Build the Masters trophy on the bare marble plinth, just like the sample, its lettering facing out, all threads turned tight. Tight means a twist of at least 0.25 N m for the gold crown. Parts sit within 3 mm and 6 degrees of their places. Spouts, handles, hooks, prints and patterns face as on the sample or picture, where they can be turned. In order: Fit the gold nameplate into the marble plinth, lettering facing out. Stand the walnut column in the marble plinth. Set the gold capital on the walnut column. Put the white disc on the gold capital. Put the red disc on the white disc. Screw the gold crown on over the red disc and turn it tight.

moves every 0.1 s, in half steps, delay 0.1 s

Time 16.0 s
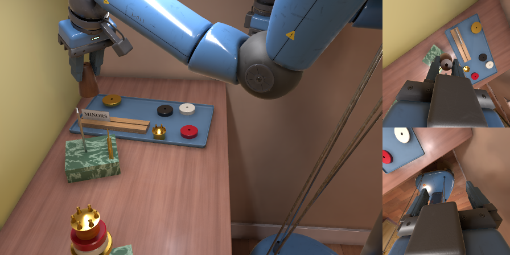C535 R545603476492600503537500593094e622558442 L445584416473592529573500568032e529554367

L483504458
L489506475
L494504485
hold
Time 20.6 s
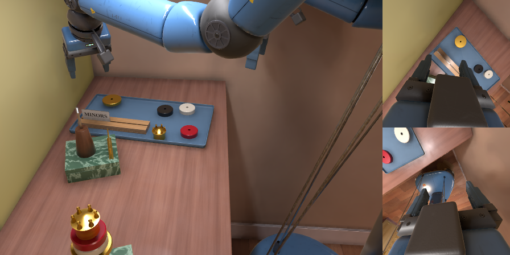C535 R545603476492600503537500593094e622558442 L439597450481590540590500543071e517544380

L517480597504518502500
L512482585504512502500
L508486566502508500500
L505490544
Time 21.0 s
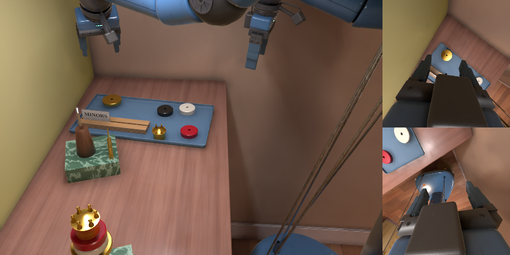C535 R545603476492600503537500593094e622558442 L442593470485588544595500532071e512535391

L501494524
L499498512
hold
L500498500
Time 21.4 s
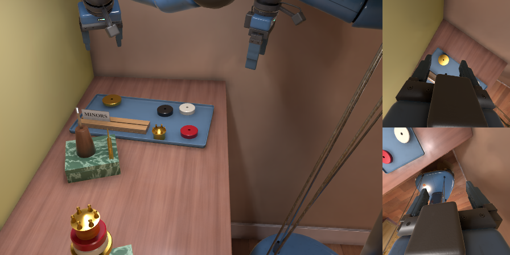C535 R545603476492600503537500593094e622558442 L442592475486588544595500531071e510530396

hold
hold
R500502500 L500502500
R500512500e502512500 L500512500e502514500
R500524500e502526500 L500524500e502528500
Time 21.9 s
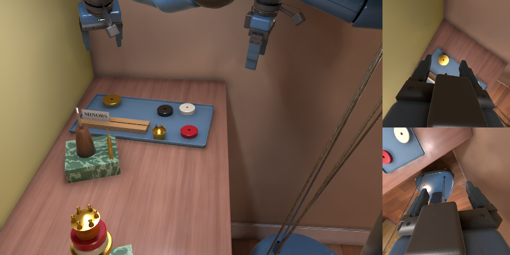C535 R545604476492600503537500593094e622558442 L442592475485588545595500531071e510530396

R500536500e502536500 L500536500e502538500
R500544500e502540500 L500544500e500540500
R500550500e504540500 L500552500e500540500
R500546500e502540500 L500546500e500540500
